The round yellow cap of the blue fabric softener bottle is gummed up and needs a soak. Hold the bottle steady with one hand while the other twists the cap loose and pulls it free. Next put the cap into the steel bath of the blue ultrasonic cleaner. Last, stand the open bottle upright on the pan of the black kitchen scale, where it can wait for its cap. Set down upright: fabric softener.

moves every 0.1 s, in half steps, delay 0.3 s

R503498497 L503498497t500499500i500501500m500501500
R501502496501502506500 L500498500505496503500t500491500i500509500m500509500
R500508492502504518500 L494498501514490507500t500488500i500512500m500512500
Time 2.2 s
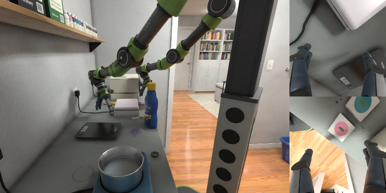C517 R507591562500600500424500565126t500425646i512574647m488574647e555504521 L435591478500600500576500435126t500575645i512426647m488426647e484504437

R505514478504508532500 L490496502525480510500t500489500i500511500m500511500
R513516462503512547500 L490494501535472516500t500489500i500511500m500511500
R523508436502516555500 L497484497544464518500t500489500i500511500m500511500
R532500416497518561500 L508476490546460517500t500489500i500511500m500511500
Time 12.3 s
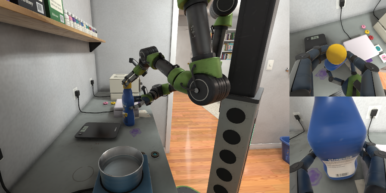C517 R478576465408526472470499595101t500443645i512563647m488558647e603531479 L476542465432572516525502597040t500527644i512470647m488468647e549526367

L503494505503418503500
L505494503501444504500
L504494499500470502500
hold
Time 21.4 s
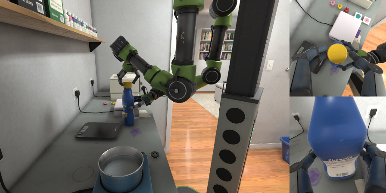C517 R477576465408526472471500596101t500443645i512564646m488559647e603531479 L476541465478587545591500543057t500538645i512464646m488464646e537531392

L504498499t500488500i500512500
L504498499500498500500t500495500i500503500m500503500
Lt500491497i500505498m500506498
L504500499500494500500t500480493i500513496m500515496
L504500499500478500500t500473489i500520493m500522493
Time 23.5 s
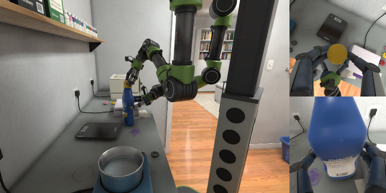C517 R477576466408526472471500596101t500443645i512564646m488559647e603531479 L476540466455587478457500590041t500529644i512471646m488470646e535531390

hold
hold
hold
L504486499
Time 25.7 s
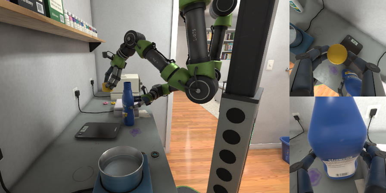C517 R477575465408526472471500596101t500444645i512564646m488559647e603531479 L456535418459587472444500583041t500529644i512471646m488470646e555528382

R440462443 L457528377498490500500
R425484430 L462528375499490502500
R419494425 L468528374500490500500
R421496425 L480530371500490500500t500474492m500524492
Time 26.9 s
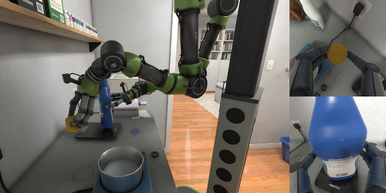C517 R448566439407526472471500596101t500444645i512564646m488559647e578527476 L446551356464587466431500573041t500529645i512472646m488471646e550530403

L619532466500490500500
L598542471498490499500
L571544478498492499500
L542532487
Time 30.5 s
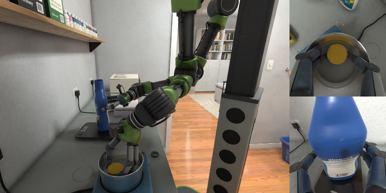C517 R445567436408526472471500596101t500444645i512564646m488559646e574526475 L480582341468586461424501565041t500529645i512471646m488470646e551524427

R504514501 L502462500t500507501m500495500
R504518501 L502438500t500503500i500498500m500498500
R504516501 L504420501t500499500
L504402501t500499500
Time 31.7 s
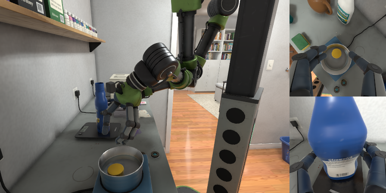C517 R445571436407526472471500596101t500444645i512564646m488559646e572525475 L480549341468586461424501565055t500537646i512464646m488464647e549525424

hold
hold
R504498499t500516501i500487502m500488501
R504498501t500501500i500500501m500500501
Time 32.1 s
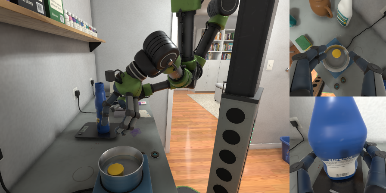C517 R445571436407526472471500596101t500444645i512564646m488559646e572525475 L480545341468586461424501565055t500537646i512464646m488464647e549526423

R506498500t500498500i500501500m500501500
R509498502t500497500i500502500m500502500
R518494506t500496500i500503500m500503500 L502498501
R533492508t500490500i500507500m500507500
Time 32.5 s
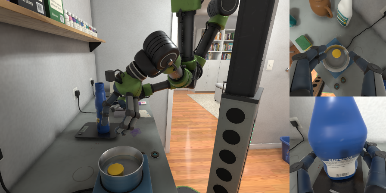C517 R445571436407525472471500596103t500443645i512566646m488561646e572525475 L480545341468586461424501565055t500537646i512464646m488464647e549526423

R555488515t500486501i500508501m500510501
R573482521t500489501i500505501m500509500
R591476526t500493500
R602470530i500499500
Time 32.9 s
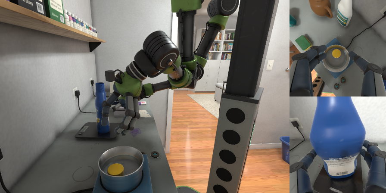C517 R448570437407526472471500596117t500435645i512571646m488567646e578527476 L480545341468586461424501565055t500537646i512464646m488464647e549526423

R596472527i500499500
R578476522
R549486513
hold
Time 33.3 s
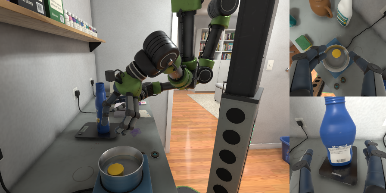C517 R463566442408526472471500596126t500425646i512574647m488574647e596531478 L480545341468586461424501565055t500537646i512464646m488464647e549526423

hold
hold
hold
hold
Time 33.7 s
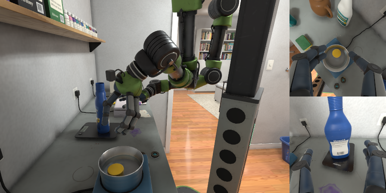C517 R471564444407526472471500596126t500425646i512574647m488574647e602531478 L480545341468586461424501565055t500537646i512464646m488464647e549526423

hold
hold
hold
R502500500
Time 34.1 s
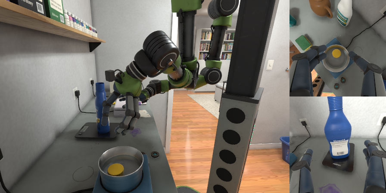C517 R471564444407526472471500596126t500425646i512574647m488574647e602531478 L480545341468586461424501565055t500537646i512464646m488464647e549526423

hold
hold
hold
hold
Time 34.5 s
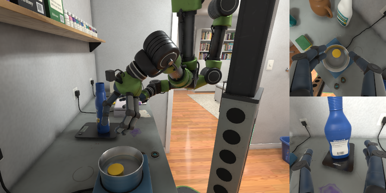C517 R471564444407526472471500596126t500425646i512574647m488574647e602531478 L480545341468586461424501565055t500537646i512464646m488464647e549526423

hold
hold
hold
hold
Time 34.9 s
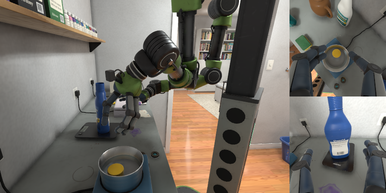C517 R471564444407526472471500596126t500425646i512574647m488574647e602531478 L480545341468586461424501565055t500537646i512464646m488464647e549526423

hold
hold
hold
hold
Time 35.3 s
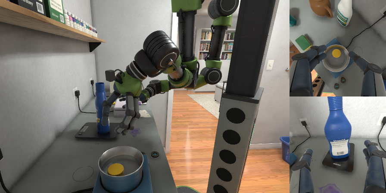C517 R471564444407526472471500596126t500425646i512574647m488574647e602531478 L480545341468586461424501565055t500537646i512464646m488464647e549526423

hold
hold
hold
hold
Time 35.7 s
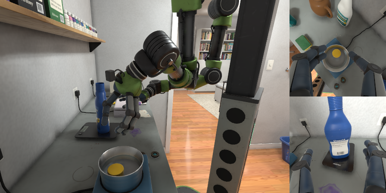C517 R471564444407526472471500596126t500425646i512574647m488574647e602531478 L480545341468586461424501565055t500537646i512464646m488464647e549526423

hold
hold
hold
hold
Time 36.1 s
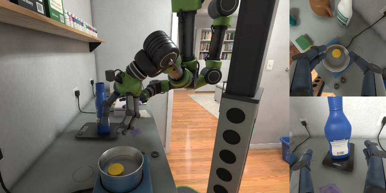C517 R471564444407526472471500596126t500425646i512574647m488574647e602531478 L480545341468586461424501565055t500537646i512464646m488464647e549526423

done
